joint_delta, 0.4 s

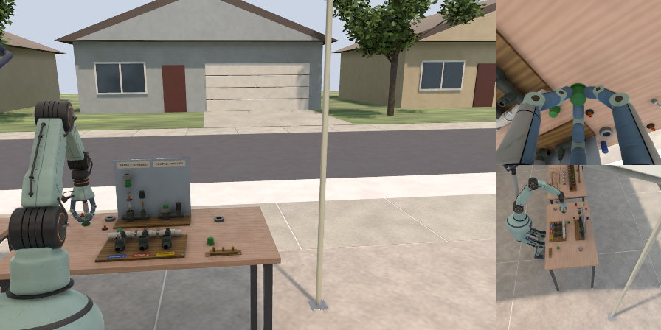R joints -9 25 97 -2 47 -20, 488 83 102, 1 0 -100, 86 50 1, 21, tips 0 -19 147, 16 9 147, -17 10 147. Torso joints 160. Base. Camera -1051 -534 685, 97 -4 -23, -4 -100 -1

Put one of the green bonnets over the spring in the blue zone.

R607402631525469379485t500506498i493496497m507495497
